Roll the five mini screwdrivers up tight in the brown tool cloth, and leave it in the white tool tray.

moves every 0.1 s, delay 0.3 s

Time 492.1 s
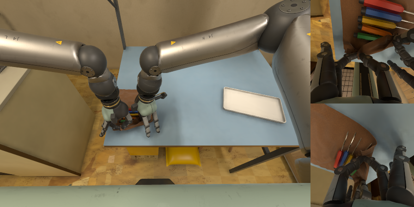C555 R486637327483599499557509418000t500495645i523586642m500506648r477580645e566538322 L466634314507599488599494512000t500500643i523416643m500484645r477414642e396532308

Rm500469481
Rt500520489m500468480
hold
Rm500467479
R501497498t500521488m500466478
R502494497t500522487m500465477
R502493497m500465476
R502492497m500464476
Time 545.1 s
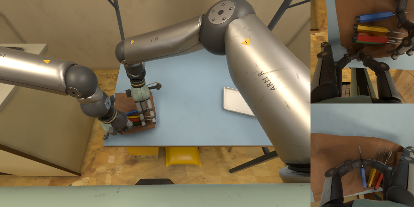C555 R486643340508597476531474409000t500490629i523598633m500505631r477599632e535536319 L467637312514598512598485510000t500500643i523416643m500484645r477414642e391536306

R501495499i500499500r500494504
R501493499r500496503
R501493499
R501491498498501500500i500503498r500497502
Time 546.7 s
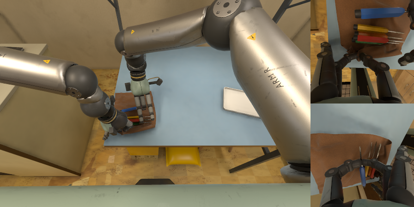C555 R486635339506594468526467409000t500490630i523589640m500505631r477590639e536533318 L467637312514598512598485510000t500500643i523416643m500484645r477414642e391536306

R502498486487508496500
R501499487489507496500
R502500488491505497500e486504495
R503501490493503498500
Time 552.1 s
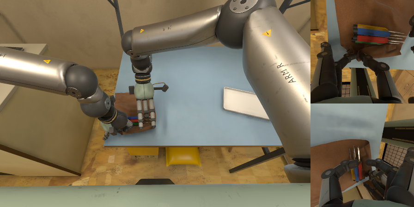C555 R491630326503589455512454412013t500484629i523602629m500515630r477603629e546532320 L467637312514598512598485510000t500500643i523416643m500484645r477414642e391536306

R514494489517496507500
R513495489516496506500
R509496493510498504500
hold
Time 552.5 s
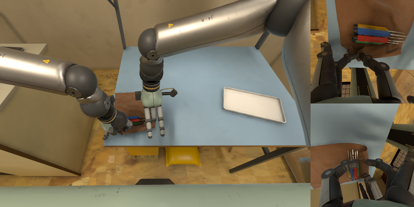C555 R496628322496598479521481404013t500484629i523602629m500515630r477603629e565526319 L467637312514598512598485510000t500500643i523416643m500484645r477414642e391536306

hold
R500500499
hold
Rt500494507m500507507
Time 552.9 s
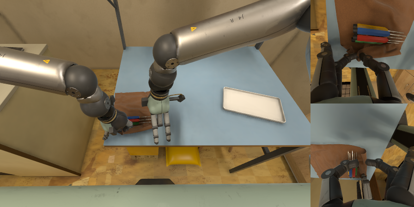C555 R499626320490599495525497403013t500484629i523602629m500515630r477603629e573524318 L467637313514598512598485510000t500500643i523416643m500484645r477414642e390536306

Rt500476517m500525516
Rt500456518m500541517
Rt500449511m500547510
Rt500462502m500534502
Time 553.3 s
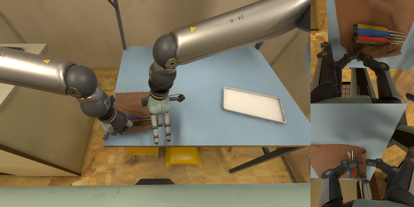C555 R499626320490599494525497403015t500483630i523602629m500516632r477603629e574524317 L467637313514598512598485510000t500500643i523416643m500484645r477414642e391536306

Rt500478498m500523498
Rt500488497
hold
R500499497
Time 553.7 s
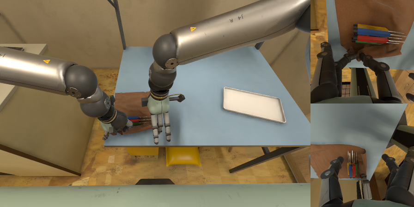C555 R499627320491599494525497403099t500442649i523602629m500558649r477603629e574524317 L467637313514598512598485510000t500500643i523416643m500484645r477414642e391536306

R498500488499499499500
R497501478
R496502472499500500500
R496502472498500500500e492501501
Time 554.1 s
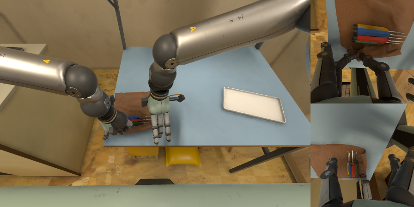C555 R499626320491599494525497403126t500425646i523602629m500574647r477603629e573524317 L467637313514598512598485510000t500500643i523416643m500484645r477414642e390536306

R496503475
R496505479499500499500
R498507486
R499509492
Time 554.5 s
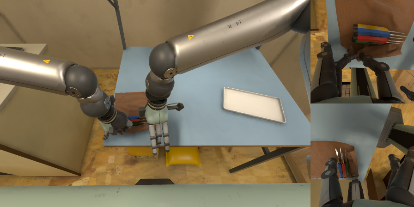C555 R497627309491599492526494404126t500424645i523602629m500574647r477603629e571524318 L467637313514598512598485510000t500500643i523416643m500484645r477414642e390536306

R499511494
R499511495
R500506497
hold
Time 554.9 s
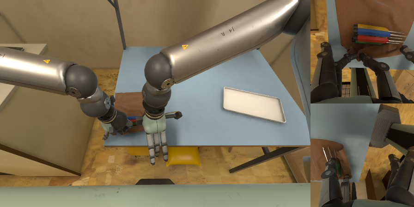C555 R496630303492599491525493404126t500424645i523602629m500574647r477603629e567526319 L467637313514598512598485510000t500500643i523416643m500484645r477414642e391536306

hold
R501502497500500501500
R501504495
R501505495
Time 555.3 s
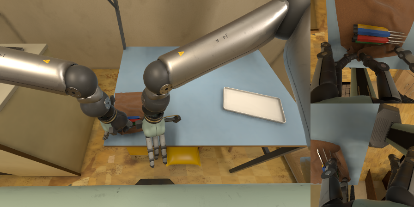C555 R495634302492599491525493404126t500424645i523602629m500574647r477603629e566528320 L467637313514598512598485510000t500500643i523416643m500484645r477414642e391536306

R501504497
R501504498
R501503499
R501502499
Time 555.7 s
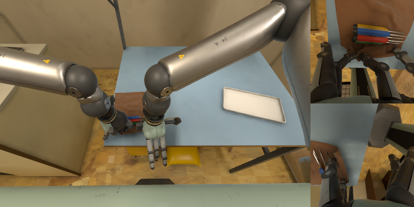C555 R495636301492599491526493404126t500424645i523602629m500574647r477603629e566530320 L467637313514598512598485510000t500500643i523416643m500484645r477414642e390536306

hold
hold
hold
hold
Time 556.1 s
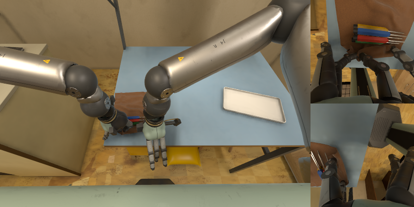C555 R496637301492599491526493404126t500424645i523602629m500574647r477603629e566531321 L467637313514598512598485510000t500500643i523416643m500484645r477414642e391536306

hold
R500500499
hold
hold
R501501499
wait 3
R501499498
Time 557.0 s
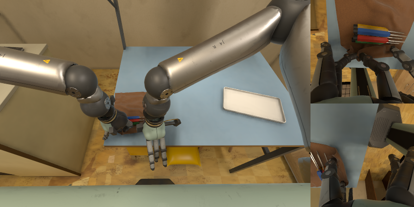C555 R496638301492599491526493404126t500424645i523602629m500574647r477603629e566531321 L467637313514598512598485510000t500500643i523416643m500484645r477414642e391536306

R501500496
R502500494
R502500494
R502500494
R502500494
R502500494
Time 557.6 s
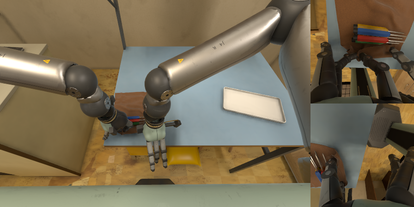C555 R496638299492599491526493404126t500424645i523602629m500574647r477603629e566532321 L467637313514598512598485510000t500500643i523416643m500484645r477414642e391536306

R502500494
R502501494
R502501495
R502500496t500501500
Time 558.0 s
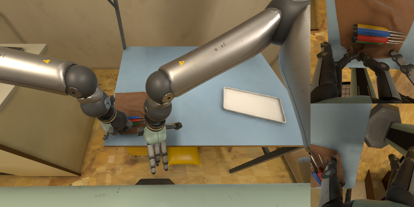C555 R496638297492599491525493404126t500424645i523602629m500574647r477603629e566532321 L467637313514598512598485510000t500500643i523416643m500484645r477414642e391536306

hold
Rt500502500
R501500499
hold
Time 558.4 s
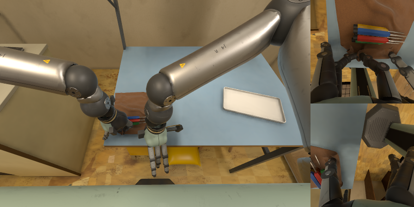C555 R497638295492599491526493404126t500423645i523602629m500574647r477603629e565532321 L467637313514598512598485510000t500500643i523416643m500484645r477414642e391536306

R501500498
R502500496
R503499495
R503499494
R502500494
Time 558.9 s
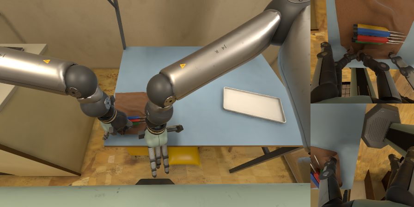C555 R497639295492599491526493404126t500424644i523602629m500574647r477603629e566532321 L467637313514598512598485510000t500500643i523416643m500484645r477414642e391536306

R502500495
R502500495
R503500495t500501501
R503500494
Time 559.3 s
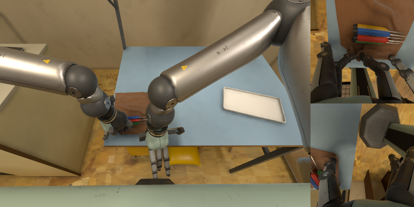C555 R498639293492599491526493404126t500424644i523602629m500574647r477603629e566533321 L467637313514598512598485510000t500500643i523416643m500484645r477414642e390536306

R503500494
R502500496
hold
R501500498t500503501
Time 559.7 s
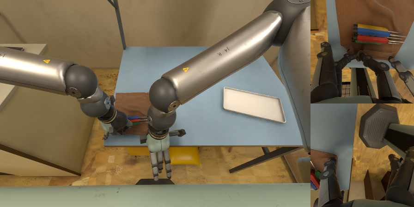C555 R499639291491599491526493404126t500423644i523602629m500574647r477603629e566533321 L467637313514598512598485510000t500500643i523416643m500484645r477414642e391536306

hold
hold
Rt500503502
Rt500503502
R501498499499500500500
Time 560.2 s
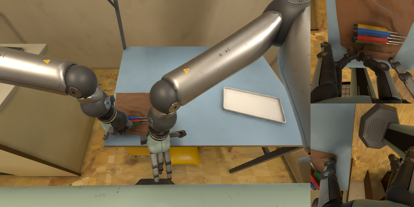C555 R499639290491599491526494404126t500423644i523602629m500574647r477603629e566533321 L467637313514598512598485510000t500500643i523416643m500484645r477414642e391536306

R501494500t500504501 L500500497
R500492501 L500500496500500501500
R499491502t500501500 L500499496
R499491505t500498499 L501499496500500501500
